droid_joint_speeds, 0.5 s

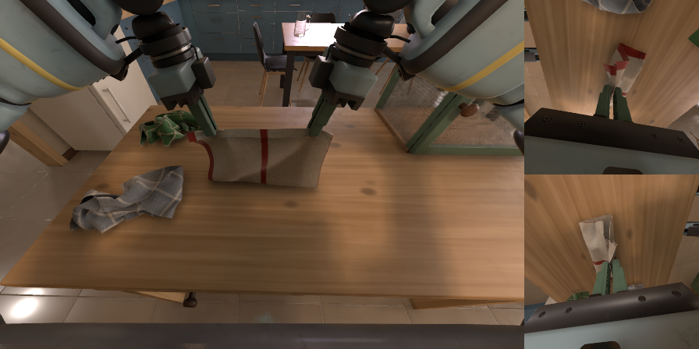R joints 128 30 -68 94 101 -103 -22, 521 -104 987, 0 21 -98, -100 0 0, 6. L joints 128 30 -69 94 101 -103 -22, 523 106 985, -1 -20 -98, 100 0 -1, 8. Torso joints 297. Base. Head 0 50. Camera 224 0 1193, 64 0 -77, 0 -100 0

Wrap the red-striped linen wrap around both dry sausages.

[-0.02, -0.09, -0.02, -0.31, -0.10, 0.01, -0.24, 0.94, -0.01, -0.13, -0.03, -0.34, -0.11, 0.00, -0.24, 0.93, 0.000, 0.000, 0.000, 0.000, 0.00, 0.00]
